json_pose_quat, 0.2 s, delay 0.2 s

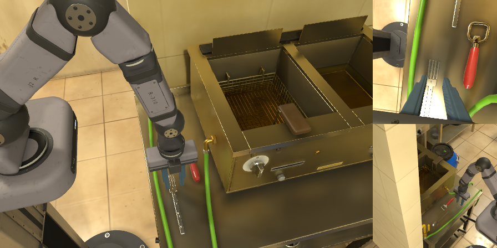R 385 -18 29, -1 0 -100, 100 0 -1, 33. Camera 337 -435 774, 14 64 -75, 97 -23 -2
{"arm": {"position": [0.385, -0.018, 0.029], "rotation": [0.004, -0.707, -0.707, 0.002], "gripper": 0.033}}

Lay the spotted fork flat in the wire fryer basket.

{"arm": {"position": [0.388, -0.037, 0.033]}}
